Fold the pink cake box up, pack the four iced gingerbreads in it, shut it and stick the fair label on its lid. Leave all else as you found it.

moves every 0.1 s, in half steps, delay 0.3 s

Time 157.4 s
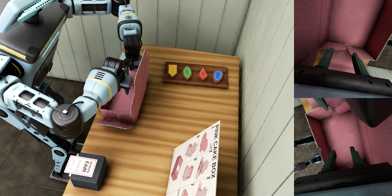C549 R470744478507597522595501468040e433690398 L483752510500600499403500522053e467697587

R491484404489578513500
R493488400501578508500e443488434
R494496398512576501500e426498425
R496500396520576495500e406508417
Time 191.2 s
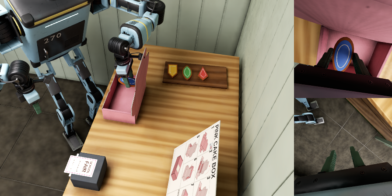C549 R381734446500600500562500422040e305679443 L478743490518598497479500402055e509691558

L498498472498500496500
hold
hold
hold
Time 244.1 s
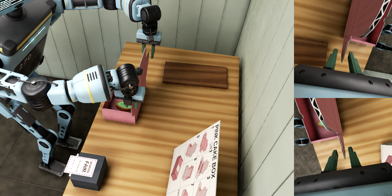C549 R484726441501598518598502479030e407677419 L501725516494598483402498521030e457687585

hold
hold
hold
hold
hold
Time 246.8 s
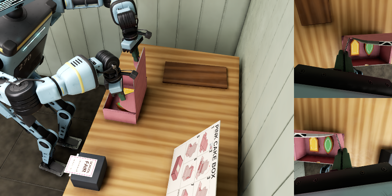C549 R474726453521598499501499400002e400669408 L487725510519598492458501409002e457686588

R469530508493512454500e480492477 L466532505489488455500
R464538505490504451500e485498481 L465540509488496449500
R466542505490502451500 L467544509490498449500
R472544504490502453500 L473544508490498451500
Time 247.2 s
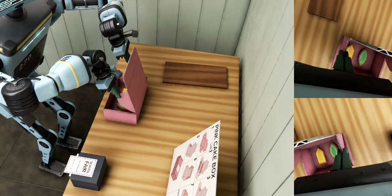C549 R469730458542590488468503405002e397668406 L481728507542590493491497400002e457689589

R480542501489502455500 L479544508490500453500e495542490
R484540501489500457500 L484542507493500454500e497538486
R488534501489498465500 L488536507497502462500
R492526499490496475500 L492528507500504472500
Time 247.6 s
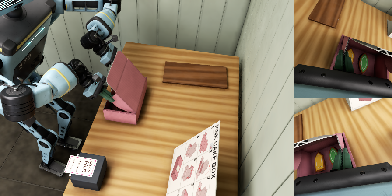C549 R462738459573566482469508405002e396672403 L473737509573567486490491401002e455697591

R498508496492496495500 L500510506505504492500
R506484494497498518500e494458494 L506486504509502515500
R512466493503498534500e485432491 L512470501510502531500
R514462493503496540500e479430488 L516464501513504537500
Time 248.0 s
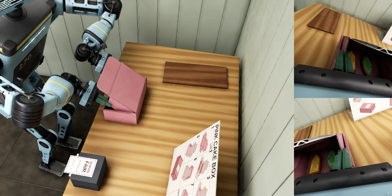C549 R459745460587545480473509404002e399684405 L471744510588545483485491402002e455704588

R512468493503496534500e483444493 L516470501512504531500
R508480495501498520500 L510482501507504519500
R504490498501498508500 L506492502503502508500
R502494500500500502500
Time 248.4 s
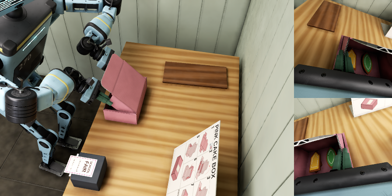C549 R460741459578561483476503403002e396672403 L472739510578561484482497402002e455697592

hold
L500500500500500500500
L500500500
hold
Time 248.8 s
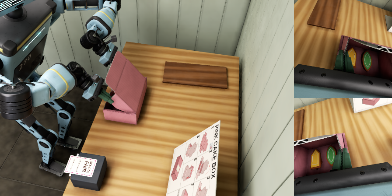C549 R461738458571568485478501402002e395668402 L474737510571568484480499402002e455694594

R500500498500500500516 L500500500500498500516
hold
R500500500
hold
R492494503500502498500 L494492502500500498500
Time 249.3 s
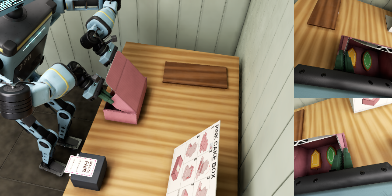C549 R462738458571568484478501402013e395668402 L474737510571568485481499402009e455694594

R478482506500500494500 L480480505500500494500
R467470509499500490500 L466470507499500490500
R461468509497500490500e492482497 L458468507497500490500e503484490
R464470505e490480497 L467470509
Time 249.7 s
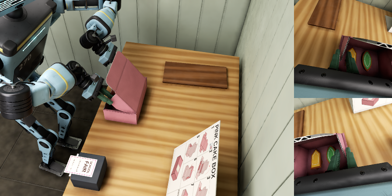C549 R460737458572568484477501403018e395668402 L473735511572568485481499402018e455694593

R476474500500500502500e485478493 L479476510502500504500
R489478481503500512500e473476484 L498478522503500512500
R498478452504500522500e451472466 L517478543503500520500
R502478448496492522512 L536486553502502526512
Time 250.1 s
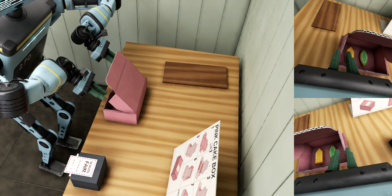C549 R453730460575564484478501402018e392664401 L465729512575564484480498402018e456691592

R503482466479476516500 L550504548496504532500
R505486482465460511500 L561520544489504537500
R507484485455450509500e482464505 L574526545485506541500
R507484483451446510520e482474499 L579526534485508545530
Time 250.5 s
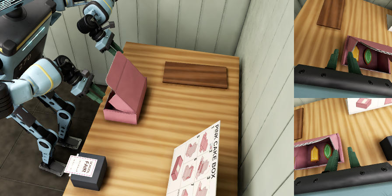C549 R452725451567573485483496402030e384659395 L470725521564576484480497402030e453686604

R505484486455448511500e483492491 L575524510486510549500
R505484486461452509500e483492493 L570522491488512551500
R508484493468456506500e483500487 L561520479489514545500
R506482504476458506500e483506485 L551518478491512539500
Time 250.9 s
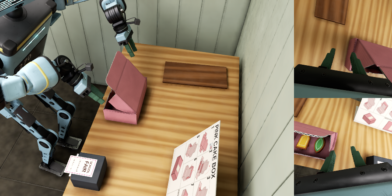C549 R453722448567573486521463409050e379653395 L486731529535590474479480404051e446688618

R505482508482458505500 L547516478491512537500
R505478510481452507500e481500487 L541516459492510533540
R505474512477442508500e481504485 L531520428494506525540
R505474512477440508500 L517522404497504514540
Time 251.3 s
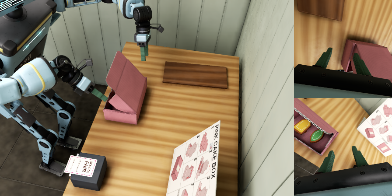C549 R455718447567574493551448432050e376653392 L499735525500593464479465409060e451691608

R505476512479446508500 L504522395500502506535
R505480520484460505500 L494520398
R506490528492478503500 L487516411
R506496526496490500500 L487512429
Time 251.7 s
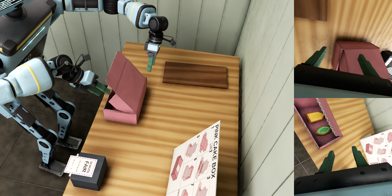C549 R456713449562578507575443467050e372652390 L504739508483590461481458411097e457693586

L488510445
L491506463
hold
L500500498
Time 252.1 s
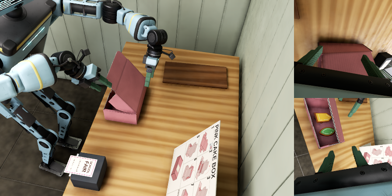C549 R457711454559580512580443483050e373650392 L501742490483591461481459411110e457695569

hold
hold
hold
R505506518500500496480 L500504496
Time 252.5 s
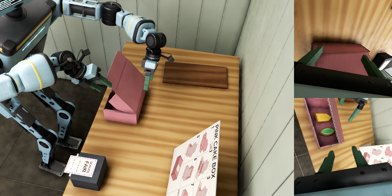C549 R457711454559580512580443483050e374650392 L500743487483591461481459411110e457695565

R513512537500500494466 L502508494
R518512555e543490537 L501510492
R521508567e550486548 L501510492
R517504567e548490549 L499510492
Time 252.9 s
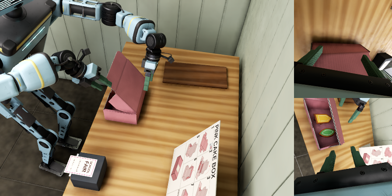C549 R457711456560579512579442483044e375650393 L500743486483591461481459411110e457695564

R514504559e541494543 L499510492
R511502545 L499506492
R509502533500500500484 L500506494
R503500518
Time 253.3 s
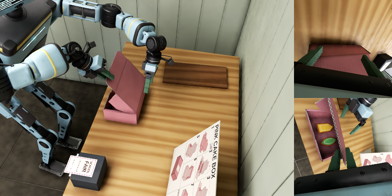C549 R461713469561578512579441483016e385648402 L501745485483591461481459411110e456696562

hold
hold
R498502500500500498500 L500500500
R488510503497500490500 L500506500
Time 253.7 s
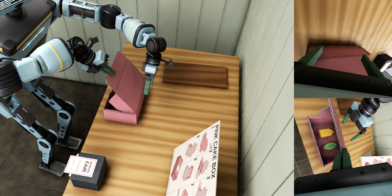C549 R463714476561578512579441483003e390648408 L501747484483591461481459411110e456697561

R476522504495500480500 L500516500
R464538507492500471500 L498530500
R456552507491500465500 L498542500e498514502
R460556507491500463500 L498548500
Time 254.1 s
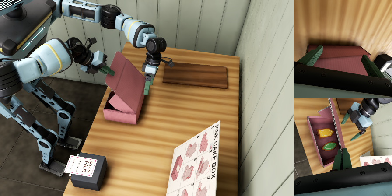C549 R461715477566575511575436484002e390648408 L501747484483591461481459411110e456697561

R468554506491500465500 L498544502
R474546506492500473500 L492532501
R480540505494500478500e532546520 L490520503
R492520503495500484500 L490510503
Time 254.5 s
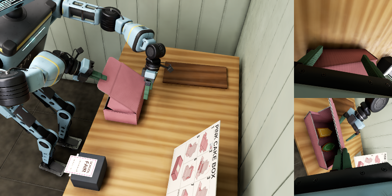C549 R453724479583555507555417488002e394657407 L500756484483591461481459411110e455700560

R502500500497500488500 L492504503
R512482497497500486500 L494500500
R520472495495500480500
R524478494491502465500 L500500500
